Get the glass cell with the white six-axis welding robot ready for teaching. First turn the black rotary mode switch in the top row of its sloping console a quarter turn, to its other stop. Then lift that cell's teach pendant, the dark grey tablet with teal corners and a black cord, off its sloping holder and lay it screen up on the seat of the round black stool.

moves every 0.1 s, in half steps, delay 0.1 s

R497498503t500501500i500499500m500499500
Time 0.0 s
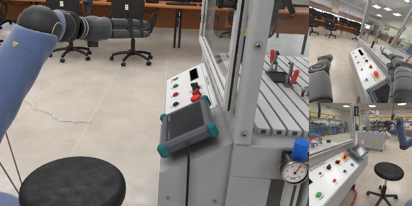C522 R473546512546519587589480458152t500408677i515590678m485590678e399609374

R502500507497500500500t500509500i500491500m500491500
R507504513493498499500t500512500i500488500m500488500
R518510522486496495500t500511499i500489499m500489499
R525514532480494495500t500508499i500490499m500490499
R531520543473492494500t500506500i500489500m500489500
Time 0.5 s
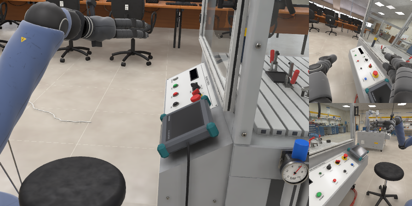C522 R476548515544524587589475461133t500421677i515577678m485577678e403607376

R538526550467492491500t500506500i500488500m500488500
R543528557464492491500t500506500i500488500m500488500
R544528558462492491500t500507500i500488500m500488500
R544528558462490491500t500508500i500488500m500488500
R546528557462490491500t500509500i500488500m500488500
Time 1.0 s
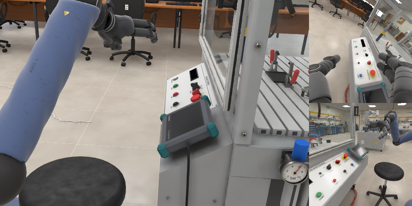C522 R489557530540547579589458480101t500433677i515557678m485557678e431590388

R544528555462492491500t500509500i500488500m500488500
R543526557462492491500t500509500i500488500m500488500
R541528555464492491500t500510500i500489500m500489500e575402549
R543528557464492491500t500510500i500495500m500495500e573376530
R543528554463492490500t500511500i500496500m500496500e570362530
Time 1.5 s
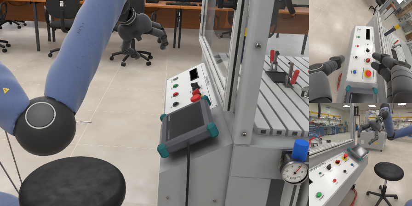C522 R501566544538567564586449502070t500448677i515540678m485540678e451567402

R543528557463490490500t500512500e566360546
R544528558462490491500t500502500i500497500m500497500e561360558
R546528557463492493500t500508499i500492499m500492499e554358571
R544530558463492490500t500502500i500499500m500499500e546360582
R544530558463490490500t500510498i500495499m500495499e538364594
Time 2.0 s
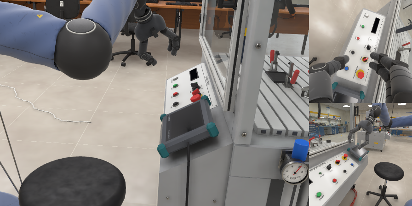C522 R513575558540581542580447528053t500459676i515535678m485535678e467530419

R544528558463490490500t500501500i500504500m500504500e529366610
R544530558464492491500e519372623
R544528561464492491500e508378634
R544532561463490490500e497388649
R544530561463490490500e486402657
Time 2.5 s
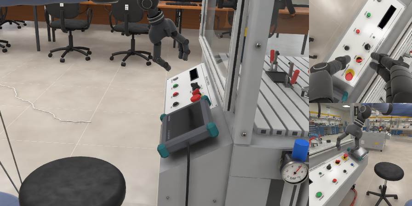C522 R525584573544588518572454551055t500461676i515538678m485538678e471497452

R543532560463490490500e479438659
R543536554467492491500e479482648
R540542546474494492500e481512617
R535542530484496493500
R523534516493496496500
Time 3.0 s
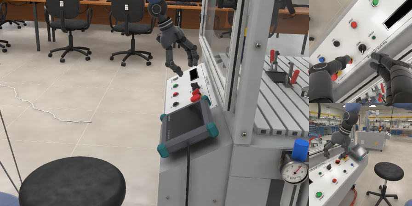C522 R537594584549587498566465566055t500460676i515538678m485538678e466491485

R511526505497498497500
R506518503
R504512501
hold
hold
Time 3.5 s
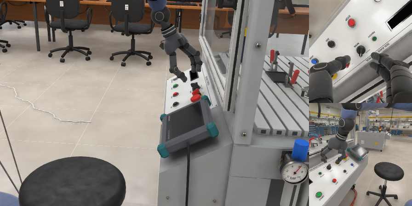C522 R540599585550587497565465568055t500460676i515538678m485538678e466495488

hold
R497498500
hold
R496496502
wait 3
R501504499t500505500i500496500m500496500
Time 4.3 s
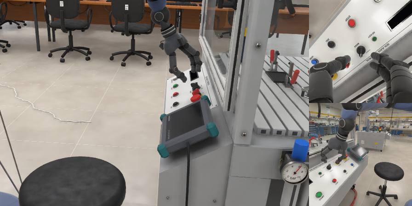C522 R539599585550587497565465567055t500460676i515538678m485538678e466494488

R506510500
R509516503i500496500m500496500
R509520503t500504500i500496500m500496500
R510522501t500504500i500496500m500496500
R513522501t500504500i500496500m500496500
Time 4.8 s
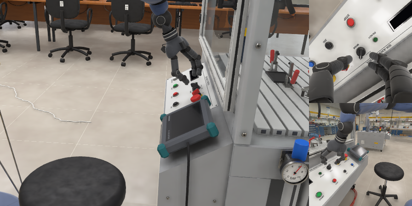C522 R542604585550587497565465567043t500467676i515533678m485533678e466498489

R511522502501500501500t500504500i500496500m500496500
R509522503t500504500i500496500m500496500
R509518503t500504500i500496500m500496500
R507514501t500504500i500496500m500496500
Rt500504500i500496500m500496500
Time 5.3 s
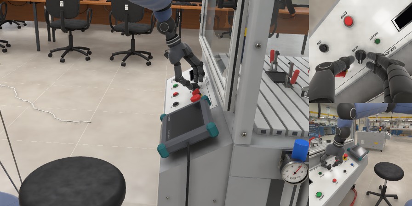C522 R545610586549587498565465567031t500473676i515527678m485527678e466503491

R500500500t500504500i500496500m500496500
Rt500504500i500496500m500496500
Rt500504500i500496500m500496500
Rt500504501i500496501m500496501
Rt500504501i500496501m500496501
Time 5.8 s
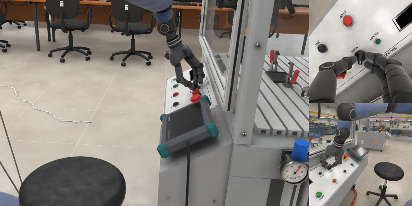C522 R545610586549587498565465567019t500480676i515521678m485521678e466503491

Rt500505500i500496500m500496500
Rt500506500i500494500m500494500
Rt500501500i500494500m500494500
Ri500495500m500495500
Rt500503499i500499500m500499500
Rt500511496i500495497m500495497
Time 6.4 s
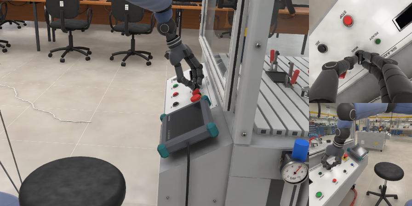C522 R545610586549587498565465567010t500482677i515514679m485515679e466503491

R499498499497498500500t500518492i500490495m500490495
R499498499492488500500t500522490i500485494m500485494e496494510
R499496501486474500500t500520491m500485494
R499496501477458501500
R499496499469444501500
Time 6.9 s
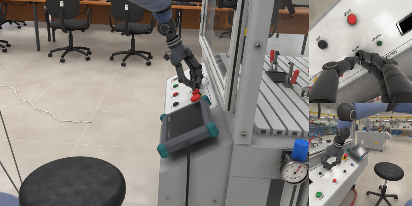C522 R545610586549587498552472581006t500485677i515514678m485514678e466500492

R499496499460432501500e489466520
R499496499456424503500
R499496499453420503500
R499496499455422501500
R497496497456424503500e496494507
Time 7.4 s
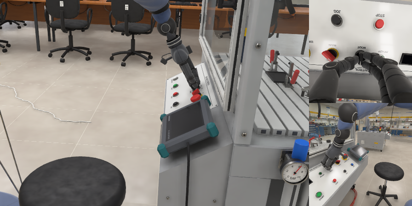C522 R545610586549587498489509599006t500485677i515514678m485514678e463490497

R497496497459428503500e508526488
R498496496465438502500e512540481
R497496494472450501500e511534486
R497496494479464499500
R497496494484476499500
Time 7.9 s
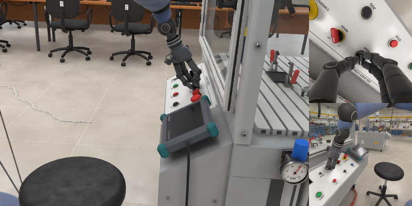C522 R545610586549587498445533577006t500486676i515515678m485514678e464495495

R497496494492488500500e500508503
hold
R498496493i500483493
hold
Rt500514494i500487495m500489496
Rt500505498i500496498m500496498
R496492493t500499500i500501500m500501500
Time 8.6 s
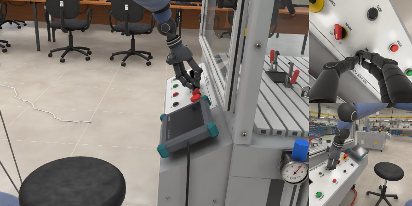C522 R545610586549587498439536570007t500486677i515516678m485514678e464495495

R491484495t500498500i500502500m500502500
R484474496t500496500i500502500m500502500
R476456496t500495500i500502500m500503500
R467442497501502499500t500488500i500510499m500511499
R458434483508514500500t500481500i500518499m500518499
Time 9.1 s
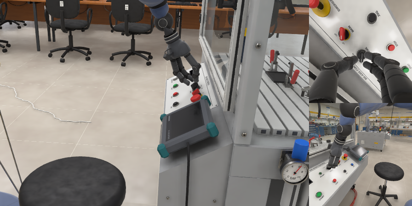C522 R541602585550587498439537571020t500479677i515521679m485521678e464489492

R454436462514526500500t500476500i500523500m500524500
R461452439521540501500t500474500i500526500m500526500e512476426
R471472423527550501500t500479500i500521500m500521500e516494416
R478490413530556501500e512490415
R479496414531556499500e506482418
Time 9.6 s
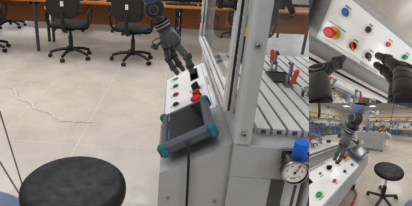C522 R532592570550587498469520593086t500445677i515554678m485553678e467482472

R479496414531556499500e506490415
R481494416530556501500e503490421
R482496414530556501500e498482424
R481494416530556501500e498488418
R479496417530554501500e500508412
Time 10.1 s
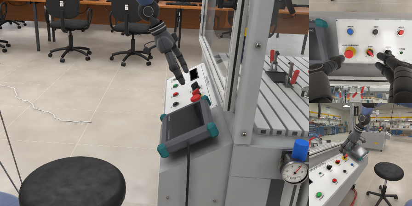C522 R528591550550587498513495599089t500444677i515556678m485555678e467478455

R481496416531554499500e493494417
R481498416531554499500e488484425
R479494417530556501500e488490423
R481494419530556501500e489508415
R482496417530556501500
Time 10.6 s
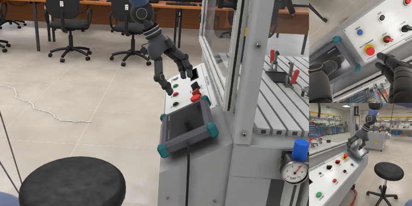C522 R522590525550587498562467571089t500443677i515556678m485555678e464475429

R479496417530554498500
R479494417530554498500
R481494419528554499500e479520411
R482496420530554501500e475516416
R482496428525548499500e476526420
